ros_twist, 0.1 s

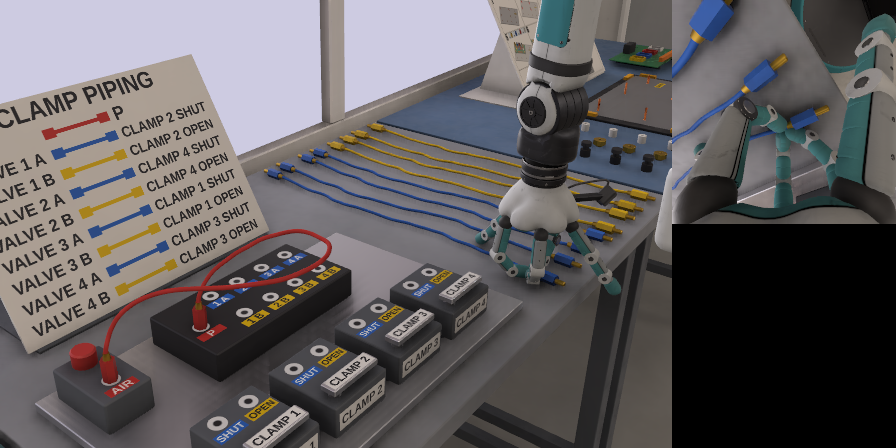R 390 -57 -1, 1 0 -100, 7 100 0, 2, tips 0 -8 132, 107 -35 134, 5 8 132, -6 7 133, -107 -34 135. Base. Camera -2 843 558, 57 -69 -45, -77 -64 -1

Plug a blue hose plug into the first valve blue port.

twist: {linear: {x: 0.001, y: 0.000, z: 0.030}, angular: {x: 0.00, y: 0.00, z: 0.00}}
gripper: {position: 0.000}
thumb: {thumb_x: 0.000, thumb_y: 0.000, thumb_z: 0.000}
index: {index_x: -0.015, index_y: 0.006, index_z: 0.008}
middle: {middle_x: 0.000, middle_y: 0.000, middle_z: 0.000}
ring: {ring_x: 0.000, ring_y: 0.000, ring_z: 0.000}
little: {little_x: 0.013, little_y: 0.005, little_z: 0.006}
cmd_vel: {linear: {x: 0.000, y: 0.000}, angular: {z: 0.00}}
